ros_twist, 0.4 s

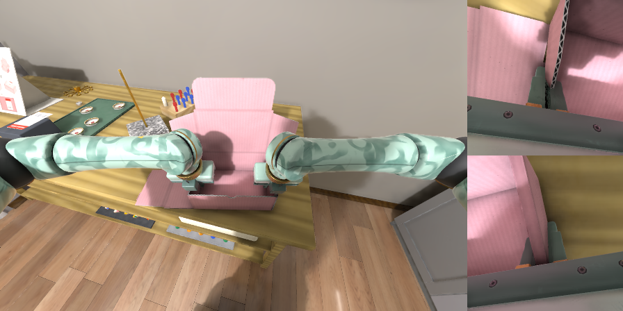R 490 -108 24, 33 0 -94, -2 -100 0, 9. L 498 105 19, 30 -1 -95, -2 -100 1, 3. Base. Head 0 46. Camera 219 0 429, 70 0 -72, 0 -100 0

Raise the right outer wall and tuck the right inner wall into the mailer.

right_twist: {linear: {x: 0.001, y: 0.000, z: -0.007}, angular: {x: 0.00, y: 0.00, z: 0.00}}
right_gripper: {position: 0.012}
left_twist: {linear: {x: 0.000, y: 0.000, z: 0.000}, angular: {x: 0.00, y: 0.00, z: 0.00}}
left_gripper: {position: 0.000}
cmd_vel: {linear: {x: 0.000, y: 0.000}, angular: {z: 0.000}}
head: {pan: 0.00, tilt: 0.00}
